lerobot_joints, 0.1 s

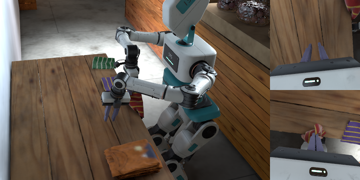R joints 99 6 -85 92 -81 96 -93, 393 40 912, 0 0 -100, 0 -100 0, 2. L joints 104 48 -98 83 -74 79 -57, 558 242 911, 14 -24 -96, -99 0 -14, 28. Torso joints 261. Base. Camera 864 1447 1864, -29 -80 -53, -95 30 6
{"right_j1.pos": 99.2, "right_j2.pos": 6.3, "right_j3.pos": -84.8, "right_j4.pos": 92.1, "right_j5.pos": -80.6, "right_j6.pos": 96.0, "right_j7.pos": -93.3, "right_grip.pos": 2, "left_j1.pos": 104.0, "left_j2.pos": 48.1, "left_j3.pos": -97.6, "left_j4.pos": 83.2, "left_j5.pos": -74.1, "left_j6.pos": 79.5, "left_j7.pos": -56.7, "left_grip.pos": 22, "t1.pos": 261.1, "forward.pos": 0.0, "left.pos": 0.0, "turn_left.pos": 0.0}

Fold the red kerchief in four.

{"right_j1.pos": 99.6, "right_j2.pos": 6.0, "right_j3.pos": -85.2, "right_j4.pos": 91.1, "right_j5.pos": -82.0, "right_j6.pos": 95.7, "right_j7.pos": -94.2, "right_grip.pos": 4, "left_j1.pos": 103.9, "left_j2.pos": 48.1, "left_j3.pos": -97.6, "left_j4.pos": 83.2, "left_j5.pos": -74.1, "left_j6.pos": 79.5, "left_j7.pos": -56.7, "left_grip.pos": 22, "t1.pos": 261.1, "forward.pos": 0.1, "left.pos": 0.0, "turn_left.pos": 0.0}
